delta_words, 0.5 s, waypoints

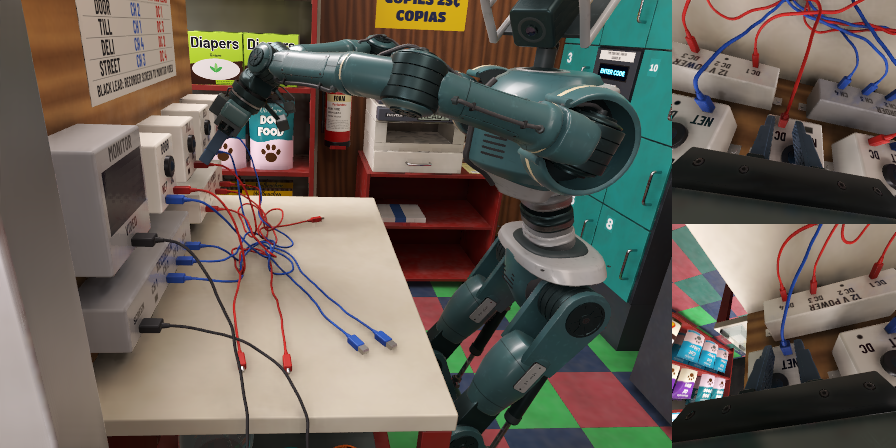R -248 244 1171, -58 81 -3, 5 -1 -100, 29. L -239 240 903, -57 82 -3, 6 0 -100, 26. Base. Camera 456, 1 38 92, 100 -4 0

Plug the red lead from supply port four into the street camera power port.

R right 44 up 34 away 20 cw 26 close 2 L right 49 up 34 near 58 ccw 15 tipleft 1 B500500500
